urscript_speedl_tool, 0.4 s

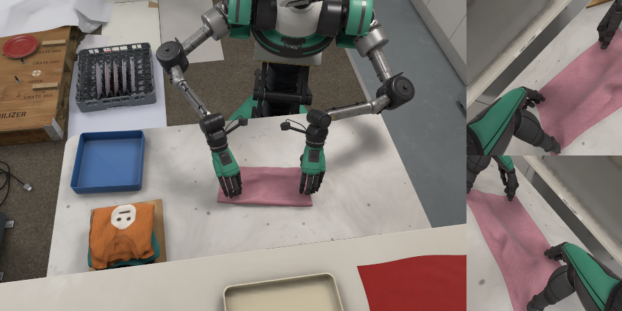R 10 1068 577, 0 100 -2, 45 -1 -89, 96, tips 15 -10 124, 21 103 125, 4 102 126, -13 106 122, -28 103 102. L 259 1066 584, 0 100 0, 8 0 100, 89, tips 15 4 125, 21 -99 126, 4 -101 125, -13 -99 122, -27 -96 106. Base. Camera 1093, 1 85 53, 100 -2 0

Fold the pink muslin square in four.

speedl(in_tool([0.008, 0.000, -0.036, 0.01, 0.01, -0.20]), a=5) # right
rq_move(22) # right
set_thumb([0.002, 0.010, 0.002]) # right
set_index([-0.001, -0.003, -0.001]) # right
set_middle([0.000, -0.006, 0.001]) # right
set_ring([0.000, -0.008, 0.000]) # right
set_little([0.000, -0.004, 0.003]) # right
speedl(in_tool([-0.003, -0.006, -0.032, 0.00, 0.00, 0.26]), a=5) # left
rq_move(26) # left
set_thumb([0.001, -0.014, 0.002]) # left
set_index([0.000, 0.010, 0.000]) # left
set_middle([0.000, 0.003, 0.000]) # left
set_ring([0.000, 0.012, 0.000]) # left
set_little([0.001, 0.008, 0.005]) # left
set_base([0.000, 0.000, 0.000])
